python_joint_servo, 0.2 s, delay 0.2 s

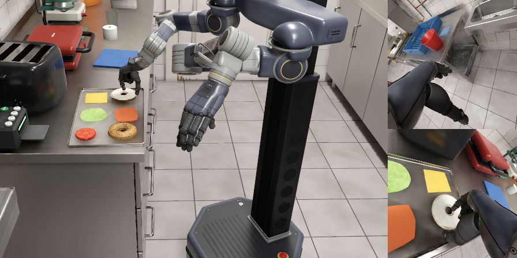R joints 63 73 -97 118 37 -105 108, 421 -307 49, 0 0 -100, 53 -85 0, 32, tips 15 14 125, 15 79 125, 6 44 74, -10 40 66, -22 39 59. L joints -20 92 59 104 -68 -98 -51, 461 388 263, 0 0 -100, -90 -43 0, 96, tips 15 12 123, 21 -106 124, 4 -106 125, -13 -107 122, -28 -104 102. Torso joints 561. Base. Camera 878 1238 861, -37 -77 -53, -91 41 4
right.servo_j([1.106, 1.279, -1.695, 2.062, 0.646, -1.836, 1.887])
right.gripper.move(0.032)
right.move_thumb(0.015, 0.014, 0.125)
right.move_index(0.015, 0.079, 0.125)
right.move_middle(0.006, 0.044, 0.074)
right.move_ring(-0.010, 0.040, 0.066)
right.move_little(-0.022, 0.039, 0.059)
left.servo_j([-0.352, 1.610, 1.031, 1.816, -1.188, -1.716, -0.892])
left.gripper.move(0.096)
left.move_thumb(0.015, 0.012, 0.123)
left.move_index(0.021, -0.106, 0.124)
left.move_middle(0.004, -0.106, 0.125)
left.move_ring(-0.013, -0.107, 0.122)
left.move_little(-0.028, -0.104, 0.102)
torso.move(0.561)
base.move(0.000, 0.000, 0.000)

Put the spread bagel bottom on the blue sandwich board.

right.servo_j([1.110, 1.259, -1.726, 2.047, 0.615, -1.812, 1.892])
right.gripper.move(0.033)
right.move_middle(0.006, 0.044, 0.075)
right.move_little(-0.021, 0.039, 0.059)
